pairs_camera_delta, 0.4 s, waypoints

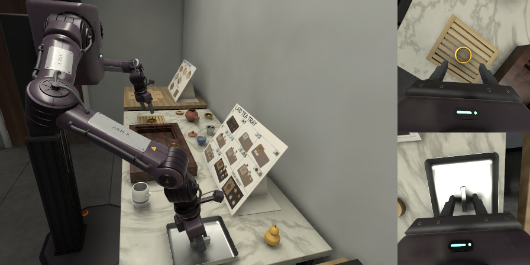R 3 314 685, 23 84 49, 27 43 -86, 42. L -307 -137 1413, 15 78 61, 71 34 -61, 76. Base. Camera 596, 7 -90 -43

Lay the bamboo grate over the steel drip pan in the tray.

R: position x=+0 y=+0 z=+0 rotation rx=-0.1 ry=+0.2 rz=-0.4 grip=-40 | L: position x=+0 y=+0 z=+0 | base forward=+0 left=+0 turn_left=+0.0
